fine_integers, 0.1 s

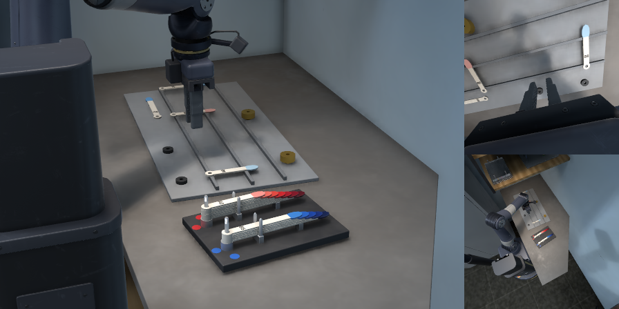R 296 -301 855, -1 0 -100, -100 -3 1, 21. Base. Camera -954 25 1402, 86 -27 -43, -31 -95 -1
29615,-30055,85516,22458,-21879,-79,2091,0,0,0

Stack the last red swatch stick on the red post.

35177,-30834,84989,22209,-22210,22,2091,7,1,3
